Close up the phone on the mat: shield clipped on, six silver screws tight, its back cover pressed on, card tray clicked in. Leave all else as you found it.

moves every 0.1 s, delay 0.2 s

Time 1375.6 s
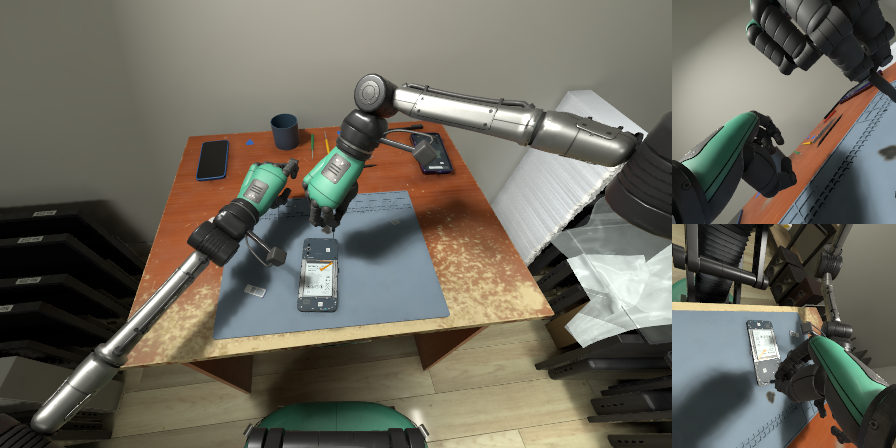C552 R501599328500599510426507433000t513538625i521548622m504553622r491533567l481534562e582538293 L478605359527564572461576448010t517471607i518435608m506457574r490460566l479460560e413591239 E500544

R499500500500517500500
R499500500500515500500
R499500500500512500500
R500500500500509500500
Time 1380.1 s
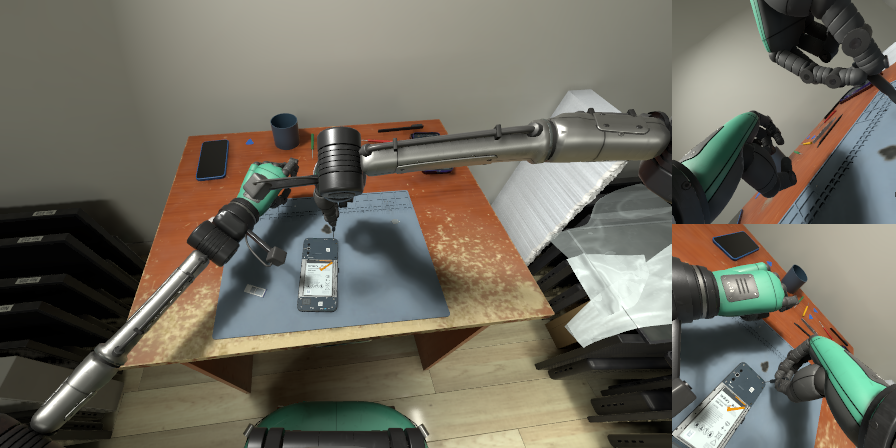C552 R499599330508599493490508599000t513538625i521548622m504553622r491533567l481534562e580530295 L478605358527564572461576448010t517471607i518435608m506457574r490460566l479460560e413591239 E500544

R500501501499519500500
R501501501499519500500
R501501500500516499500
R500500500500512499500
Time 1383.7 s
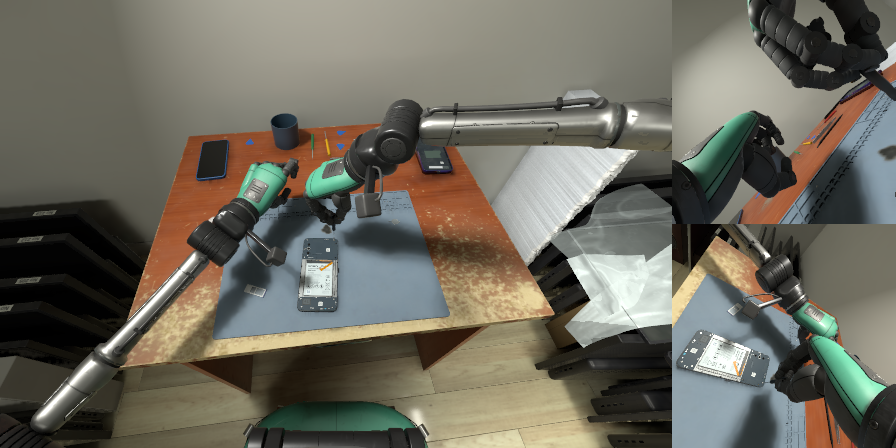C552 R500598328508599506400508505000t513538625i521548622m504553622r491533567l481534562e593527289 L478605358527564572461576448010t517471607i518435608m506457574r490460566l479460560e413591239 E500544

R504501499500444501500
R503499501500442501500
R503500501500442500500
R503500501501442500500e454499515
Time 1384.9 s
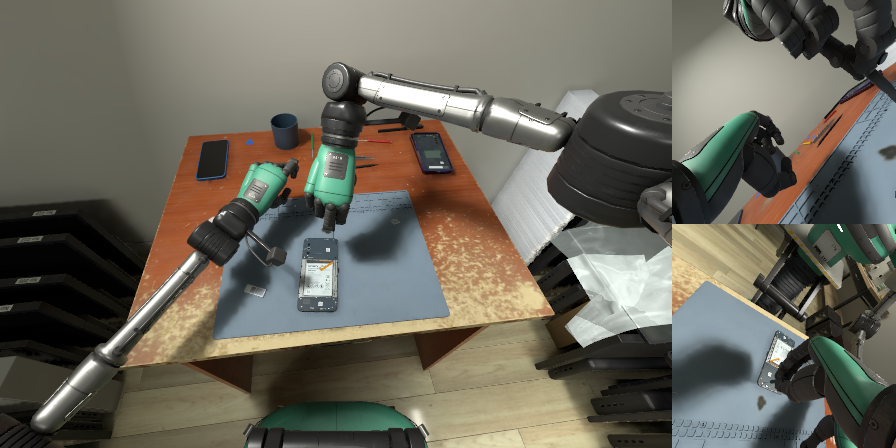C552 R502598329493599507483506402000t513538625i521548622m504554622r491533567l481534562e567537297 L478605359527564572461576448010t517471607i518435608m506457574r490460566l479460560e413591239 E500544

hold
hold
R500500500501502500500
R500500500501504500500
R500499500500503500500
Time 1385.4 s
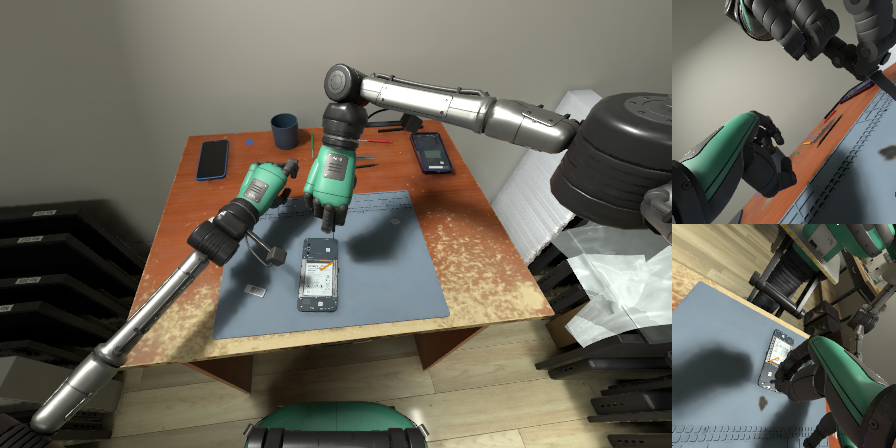C552 R502598329494600508480506402000t513538625i521548622m504554622r491533567l481534562e567537297 L478605359527564572461576448010t517471607i518435608m506457574r490460566l479460560e413591239 E500544

hold
hold
hold
hold
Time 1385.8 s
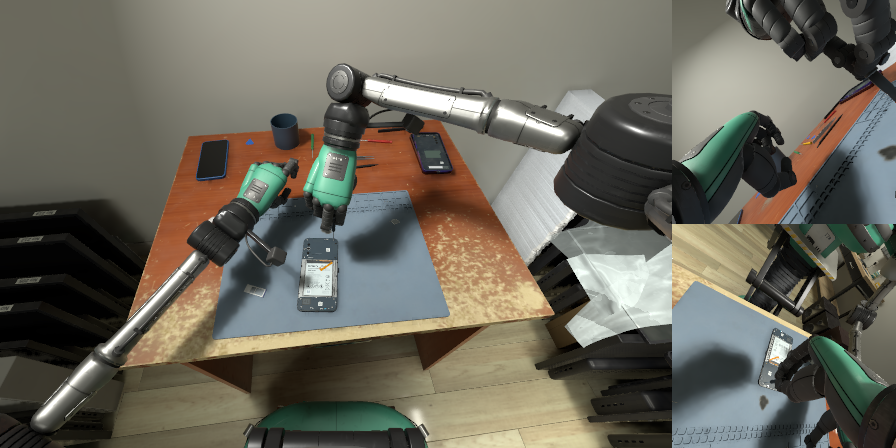C552 R502598329494599508477507403000t513538625i521548622m504554622r491533567l481534562e568537297 L478605359527564572461576448010t517471607i518435608m506457574r490460566l479460560e413591239 E500544

R500501499
hold
R500501500
hold
hold
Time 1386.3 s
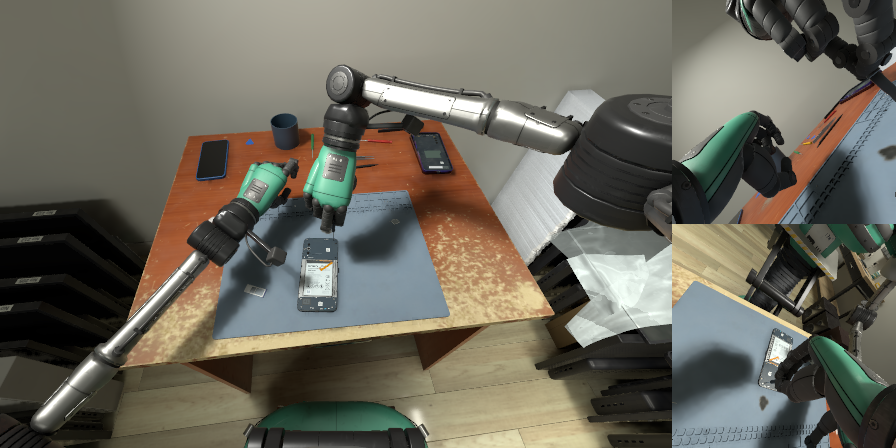C552 R502599329494599508477507403000t513538625i521548622m504553622r491533567l481534562e568537297 L478605358527564572461576448010t517471607i518435608m506457574r490460566l479460560e413591239 E500544

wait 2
R500499500
R500499500500501500500
R500499500500502500500
R500499499500504500500
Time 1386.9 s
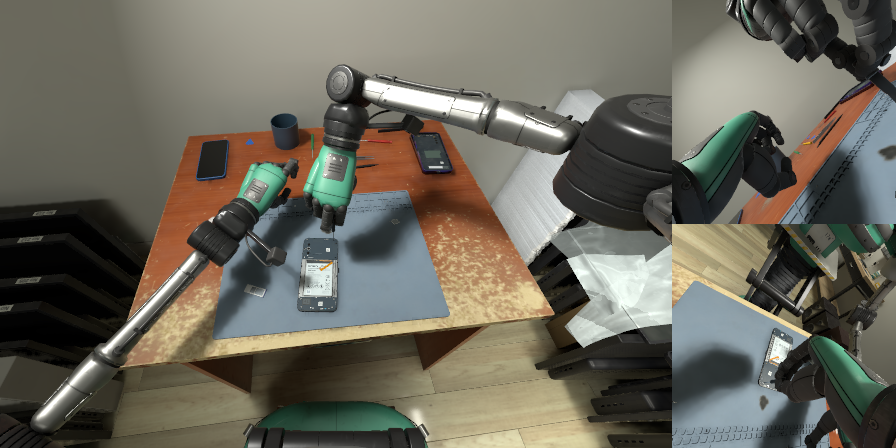C552 R502599329494599508477507403000t513538625i521548622m504554622r491533567l481534562e568537297 L478605359527564572461576448010t517471607i518435608m506457574r490460566l479460560e413591239 E500544

R500499499500504500500
R500500500500503500500
hold
hold
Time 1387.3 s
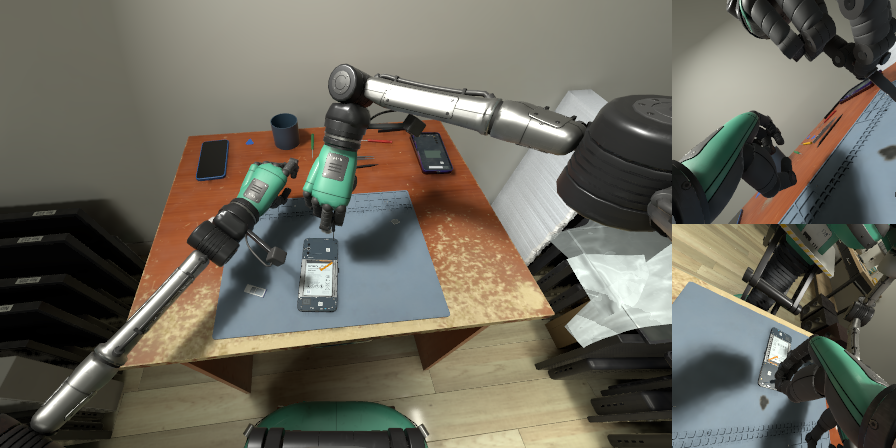C552 R502598329494599509472507404000t513538625i521548622m504554622r491533567l481534562e569537297 L478605358527564572461576448010t517471607i518435608m506457574r490460566l479460560e413591239 E500544

hold
hold
hold
hold
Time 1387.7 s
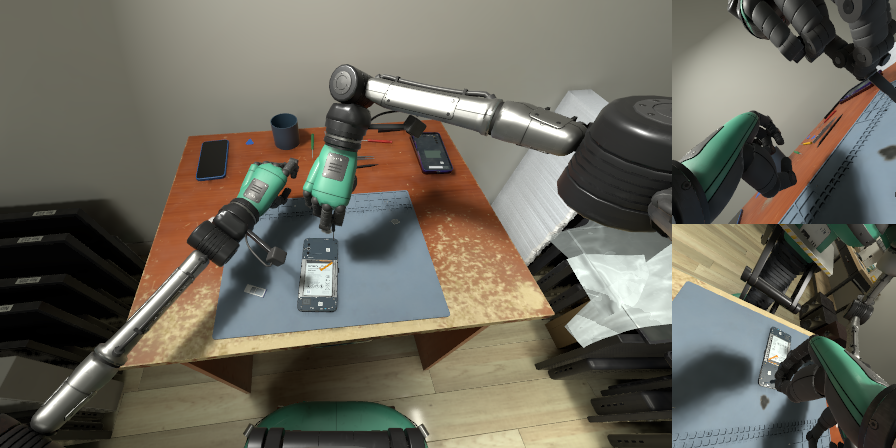C552 R502599329495599508472507404000t513538625i521548622m504554622r491533567l481534562e569537297 L478605358527564572461576448010t517471607i518435608m506457574r490460566l479460560e413591239 E500544

hold
R500501499
hold
R501501500500501500500
R501500500500504500500
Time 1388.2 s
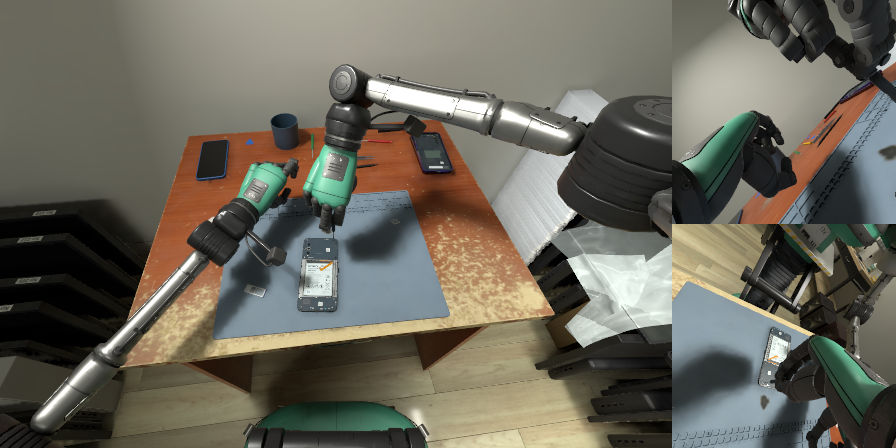C552 R502599329495599509472507404000t513538625i521548622m504553622r491533567l481534562e569537297 L478605358527564572461576448010t517471607i518435608m506457574r490460566l479460560e413591239 E500544

R500500500500508500500
R499500499500512500500
R499500499500515500500e512498498
R499500499500517500500
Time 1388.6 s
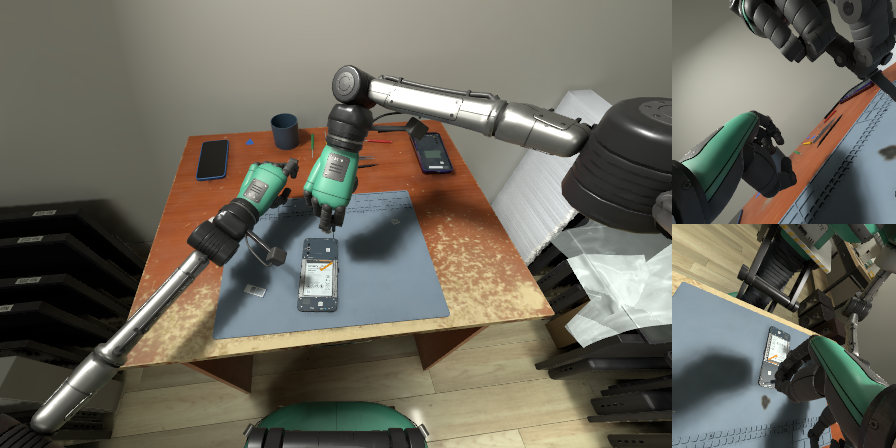C552 R502599329496599509462507408000t513538625i521548622m504553622r491533567l481534562e572538296 L478605359527564572461576448010t517471607i518435608m506457574r490460566l479460560e413591239 E500544

R499500500500517500500
R499500500500517500500
R500500499500517500500
R499500499500517500500
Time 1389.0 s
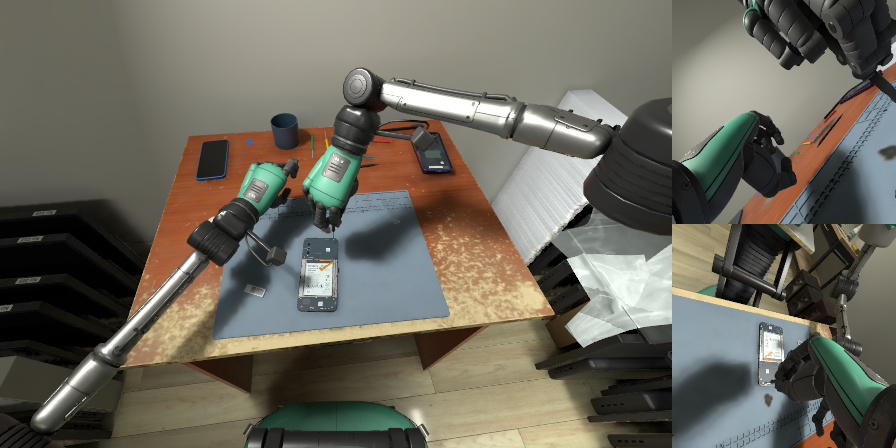C552 R502599329498599510444507417000t513538625i521548622m504553622r491533567l481534562e577537295 L478605358527564572461576448010t517471607i518435608m506457574r490460566l479460560e413591239 E500544

R499500499500517500500
R499500499500517500500e512496496
R499500499500516500500
R500500500500514500500
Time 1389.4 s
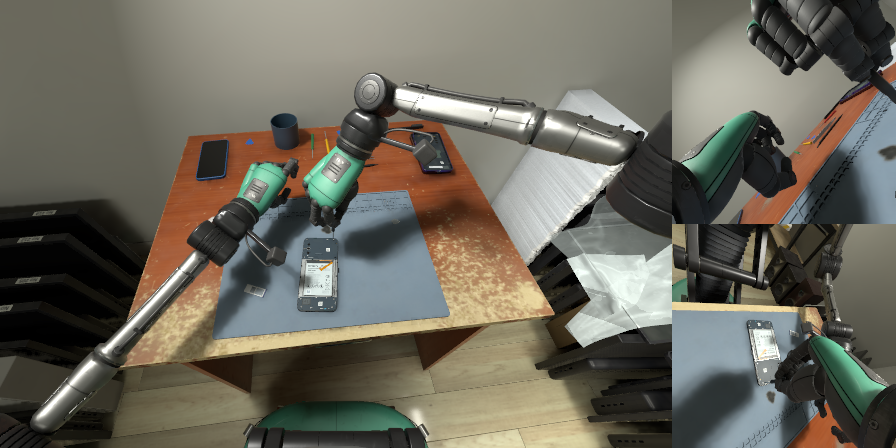C552 R501599328500599510426507433000t513538625i521548622m504553622r491533567l481534562e582537293 L478605359527564572461576448010t517471607i518435608m506457574r490460566l479460560e413591239 E500544

R499501500500511500500
R500500500500506500500
hold
hold
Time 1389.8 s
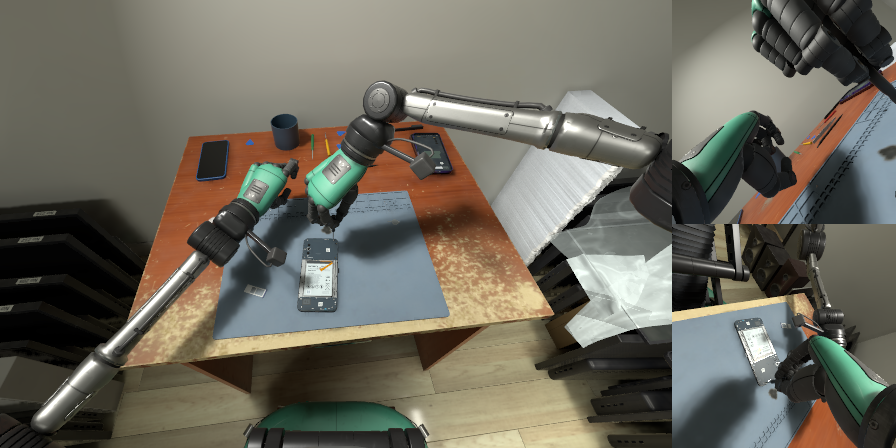C552 R501599328502599510415507447000t513538625i521548622m504553622r491533567l481534562e585536292 L478605359527564572461576448010t517471607i518435608m506457574r490460566l479460560e413591239 E500544

hold
R499499499500501500500
R499498499
R500497500500498500500
R501497501500492500500
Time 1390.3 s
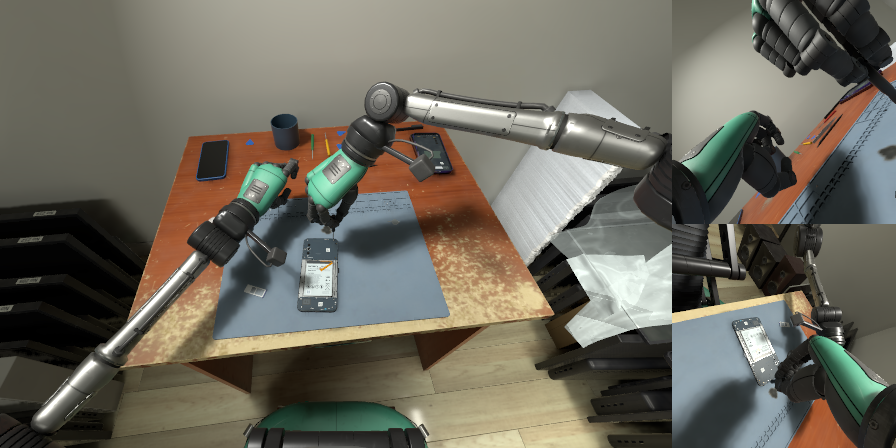C552 R501599328502599510415507448000t513538625i521548622m504554622r491533567l481534562e586536292 L478605359527564572461576448010t517471607i518435608m506457574r490460566l479460560e413591239 E500544

R501498500500481500500
R501499501500471500500e479501508
R502500501500459500500
R503500502500452500500
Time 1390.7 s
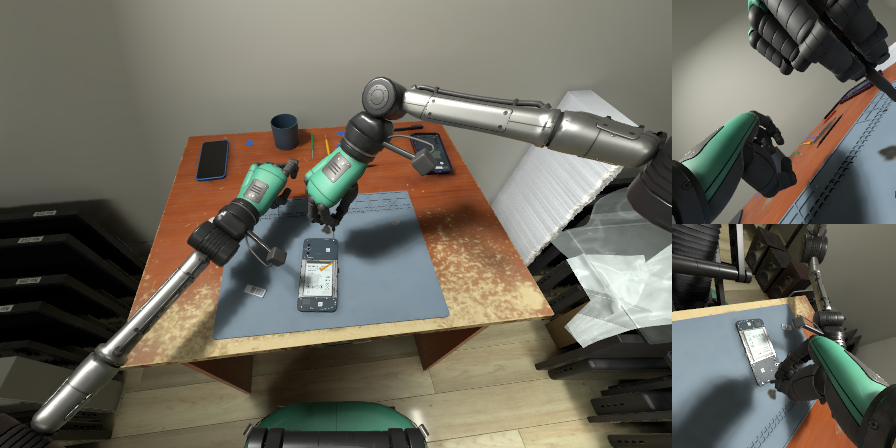C552 R501598328501599510425507435000t513538625i521548622m504554622r491533567l481534562e581537294 L478605359527564572461576448010t517471607i518435608m506457574r490460566l479460560e413591239 E500544

R502499502500454501500e462498509
R502499502500463500500
R501500501501480500500
R500502499500495500500
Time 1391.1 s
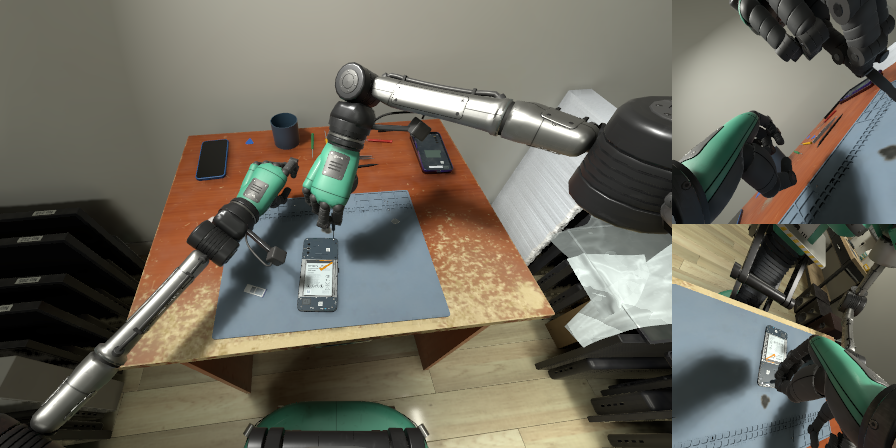C552 R502598329494599508476506403000t513538625i521548622m504554622r491533567l481534562e567536297 L478605358527564572461576448010t517471607i518435608m506457574r490460566l479460560e413591239 E500544

R500502499500505500500
R500501499500507499500
hold
R500500500500502500500
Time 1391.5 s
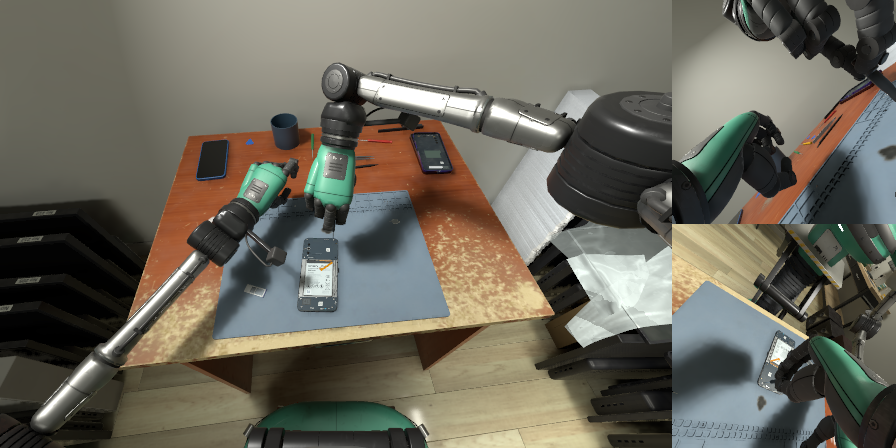C552 R502598329493599508483507402000t513538625i521548622m504554622r491533567l481534562e567537297 L478605359527564572461576448010t517471607i518435608m506457574r490460566l479460560e413591239 E500544

hold
hold
hold
hold
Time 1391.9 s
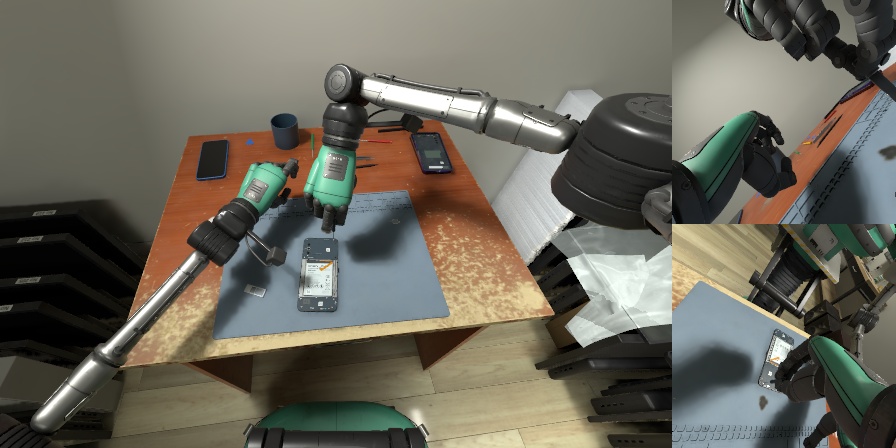C552 R502598329494599508480507402000t513538625i521548622m504554622r491533567l481534562e568537297 L478605359527564572461576448010t517471607i518435608m506457574r490460566l479460560e413591239 E500544

hold
hold
R500501500
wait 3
R500500499500503500500
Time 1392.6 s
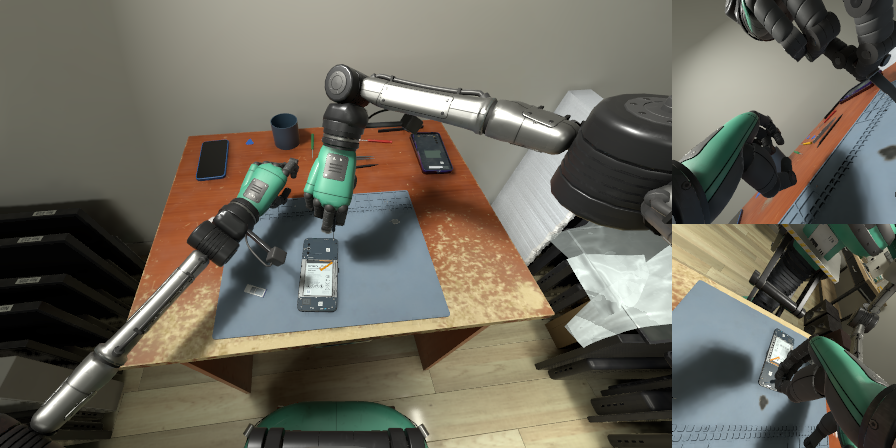C552 R502599329494599508480507402000t513538625i521548622m504553622r491533567l481534562e567537297 L478605358527564572461576448010t517471607i518435608m506457574r490460566l479460560e413591239 E500544

R500500499500507500500
R500500499500512500500
R499500500500514500500
R499500499500515500500e512498498
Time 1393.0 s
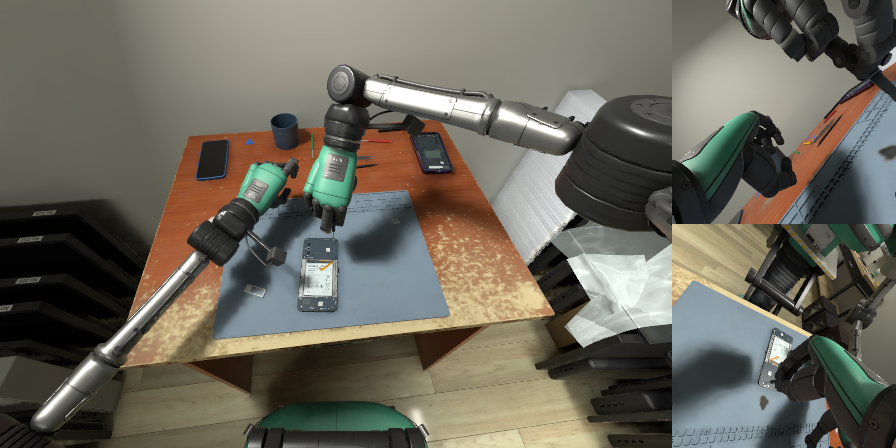C552 R502599329494599509471507404000t513538625i521548622m504553622r491533567l481534562e570537297 L478605358527564572461576448010t517471607i518435608m506457574r490460566l479460560e413591239 E500544

R499500499500515500500
R500500499500516500500
R500500499500515500500
R500500499500515500500
